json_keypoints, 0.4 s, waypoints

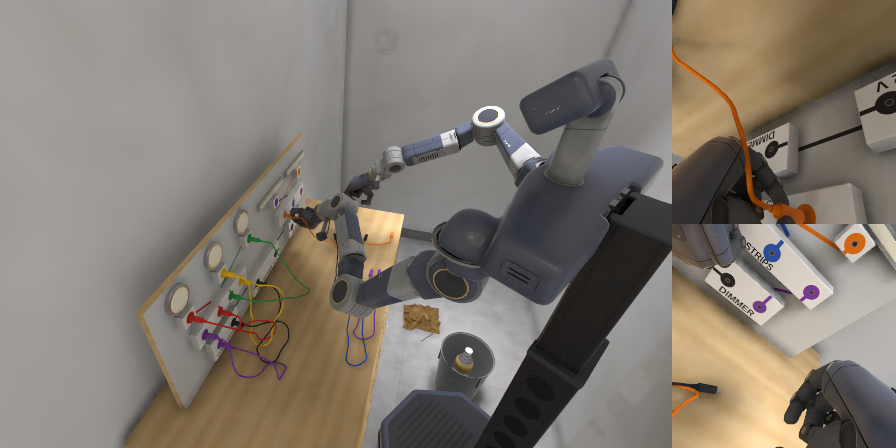R 652 -102 144, 6 -13 -99, 90 43 0, 11, tips 18 29 107, 17 66 108, 6 43 74, -10 40 66, -21 39 60. L 723 153 165, 90 43 -2, -17 38 91, 1, tips 17 -35 106, 18 -56 109, 6 -45 63, -10 -43 56, -22 -42 51. Base. Camera -124 721 878, 59 -54 -59, -66 -75 2
{"right": {"points": [644.2, -87.2, 263.3, 637.8, -108.8, 144.4, 665.5, -95.6, 144.5], "thumb": [17.7, 28.8, 106.5], "index": [17.5, 65.5, 107.9], "middle": [5.8, 43.5, 73.9], "ring": [-9.7, 40.5, 66.0], "little": [-21.2, 38.6, 59.9]}, "left": {"points": [614.9, 101.3, 167.4, 721.2, 157.4, 174.8, 724.6, 149.5, 155.9], "thumb": [17.5, -34.7, 106.3], "index": [18.5, -56.1, 109.1], "middle": [6.4, -44.7, 62.8], "ring": [-10.3, -42.7, 55.6], "little": [-22.2, -42.2, 50.8]}, "base": [0.0, 0.0, 0.000]}

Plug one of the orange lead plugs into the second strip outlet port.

{"right": {"points": [644.2, -86.7, 263.0, 637.6, -108.4, 144.2, 665.5, -95.1, 144.2], "thumb": [17.8, 28.7, 106.5], "index": [17.8, 65.0, 108.2], "middle": [5.7, 43.6, 74.1], "ring": [-9.7, 40.5, 66.1], "little": [-20.7, 38.7, 59.1]}, "left": {"points": [626.4, 109.4, 167.9, 731.8, 167.1, 174.8, 735.3, 159.5, 156.6], "thumb": [20.6, -56.4, 92.3], "index": [23.4, -34.7, 92.8], "middle": [6.4, -44.0, 63.4], "ring": [-9.7, -41.2, 57.0], "little": [-21.8, -42.3, 51.0]}, "base": [0.0, -0.1, 0.000]}
